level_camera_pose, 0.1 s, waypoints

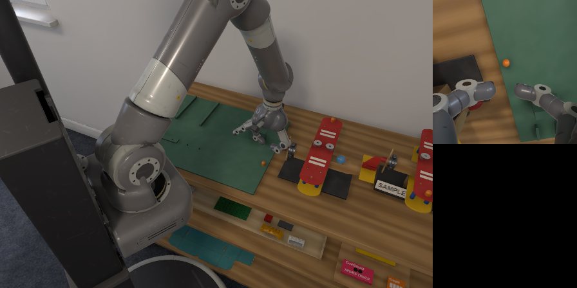R 167 776 841, 0 100 0, -74 0 68, 25, tips 0 -25 158, 30 125 157, 0 23 160, -30 125 157. Base. Camera 1636, -1 67 74, 100 2 0
R542694460500600500426500568025t500500500i500500500m500500500r500500500 B500500500

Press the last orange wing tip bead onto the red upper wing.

R540704460500600500425500566025
